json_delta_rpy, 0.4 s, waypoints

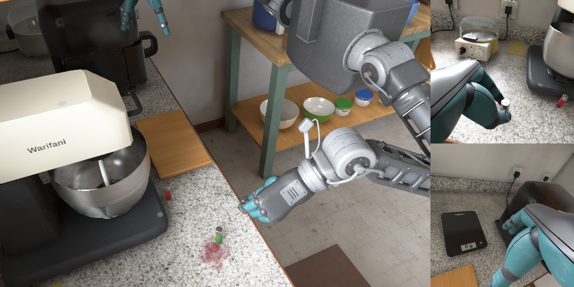R 575 -53 303, 10 13 -99, 72 -69 -2, 96, tips 15 -12 123, 21 106 124, 4 106 125, -13 107 122. L 519 403 109, 28 -56 -78, -89 -46 1, 1, tips 15 -36 124, 16 -60 125, 6 -45 63, -10 -42 56. Camera 756 766 669, -30 -67 -68, -91 41 0

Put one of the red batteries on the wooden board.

{"right": {"position": {"x": 0.0, "y": 0.1, "z": 0.1}}, "left": {"position": {"x": 5.1, "y": -161.4, "z": -29.1}, "rotation": {"roll": -0.2, "pitch": 0.3, "yaw": 1.1}, "grip": 0.00, "thumb": {"thumb_x": 1.1, "thumb_y": -13.9, "thumb_z": -5.1}, "index": {"index_x": 2.2, "index_y": 13.7, "index_z": -4.3}, "middle": {"middle_x": 0.0, "middle_y": 0.0, "middle_z": -0.1}}}
